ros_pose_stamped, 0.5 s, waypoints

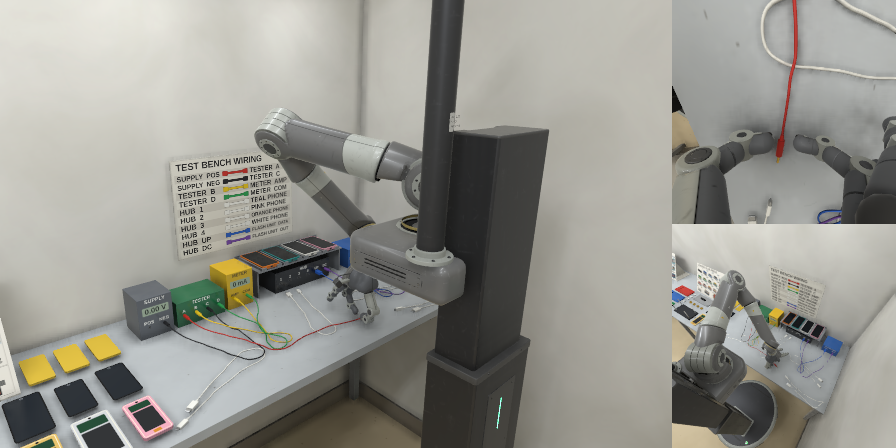R 365 -93 14, 5 -1 -100, 99 -16 5, 22, tips 0 -24 157, 30 123 157, 0 21 159, -30 125 157. Base. Camera -559 854 721, 71 -64 -30, -67 -74 1
pose: {position: {x: 0.3651, y: -0.0926, z: 0.0140}, orientation: {x: 0.762, y: 0.647, z: 0.016, w: 0.019}}
gripper: {position: 0.0223}
thumb: {thumb_x: 0.0000, thumb_y: -0.0243, thumb_z: 0.1574}
index: {index_x: 0.0303, index_y: 0.1234, index_z: 0.1574}
middle: {middle_x: 0.0000, middle_y: 0.0213, middle_z: 0.1593}
ring: {ring_x: -0.0303, ring_y: 0.1251, ring_z: 0.1567}
base: {forward: 0.0000, left: 0.0000, turn_left: 0.000}

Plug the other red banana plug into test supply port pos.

pose: {position: {x: 0.3647, y: -0.0920, z: 0.0029}, orientation: {x: 0.762, y: 0.647, z: 0.016, w: 0.019}}
gripper: {position: 0.0164}
thumb: {thumb_x: 0.0000, thumb_y: -0.0215, thumb_z: 0.1565}
index: {index_x: 0.0303, index_y: 0.1213, index_z: 0.1597}
middle: {middle_x: 0.0000, middle_y: 0.0168, middle_z: 0.1583}
ring: {ring_x: -0.0303, ring_y: 0.1216, ring_z: 0.1598}
base: {forward: 0.0001, left: 0.0000, turn_left: 0.000}
